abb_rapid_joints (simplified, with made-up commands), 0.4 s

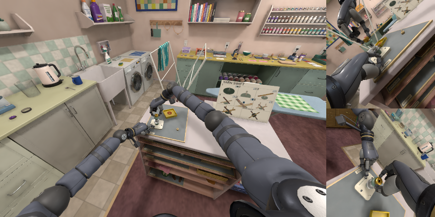R joints 67 21 -53 48 89 -76 -64, 667 -140 116, 0 1 -100, 19 98 1, 14, tips 15 27 124, 15 67 125, 7 44 74, -10 40 66, -21 38 59. L joints 44 15 -60 68 67 -27 -26, 620 -57 3, 22 -33 -92, -53 75 -40, 0, tips 33 -78 95, 29 -110 121, 6 -40 64, -9 -37 59, -22 -37 54. Torso joints 788. Base. Head -17 40. Camera 129 -24 629, 73 -23 -64, -29 -96 0
T_ROB_R: MoveAbsJ [67.0,21.1,-53.5,47.6,88.9,-76.5,-63.5], v10, fine, tool0;
T_ROB_R: g_MoveTo 13.9;
T_ROB_R: Set_thumb [15.2,26.7,124.2];
T_ROB_R: Set_index [15.1,67.5,125.0];
T_ROB_R: Set_middle [6.6,43.8,74.3];
T_ROB_R: Set_ring [-9.9,40.1,65.9];
T_ROB_R: Set_little [-21.3,38.5,59.1];
T_ROB_L: MoveAbsJ [43.6,14.8,-59.8,68.0,67.2,-27.0,-26.4], v10, fine, tool0;
T_ROB_L: g_MoveTo 0.0;
T_ROB_L: Set_thumb [32.6,-77.9,94.8];
T_ROB_L: Set_index [28.9,-109.8,121.5];
T_ROB_L: Set_middle [5.6,-39.8,64.3];
T_ROB_L: Set_ring [-9.4,-37.1,58.7];
T_ROB_L: Set_little [-21.7,-37.4,54.3];
Set_torso [788.0];
Set_base [0.0,0.0,0.0];
Set_head [-17.1,40.0];

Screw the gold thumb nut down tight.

T_ROB_R: MoveAbsJ [61.7,28.8,-55.8,68.2,72.4,-62.7,-20.9], v300, fine, tool0;
T_ROB_R: g_MoveTo 0.0;
T_ROB_R: Set_thumb [16.1,34.7,122.3];
T_ROB_R: Set_index [16.0,59.5,123.2];
T_ROB_R: Set_middle [6.6,43.9,71.3];
T_ROB_R: Set_ring [-9.9,40.1,62.9];
T_ROB_R: Set_little [-21.4,39.5,57.1];
T_ROB_L: MoveAbsJ [44.1,14.0,-60.7,65.9,66.2,-28.7,-26.0], v30, fine, tool0;
T_ROB_L: Set_thumb [32.6,-78.5,94.8];
T_ROB_L: Set_index [26.7,-88.7,125.6];
T_ROB_L: Set_middle [5.6,-39.8,64.2];
T_ROB_L: Set_ring [-9.4,-37.2,58.6];
T_ROB_L: Set_little [-21.6,-38.0,54.0];
Set_head [-17.0,40.0];
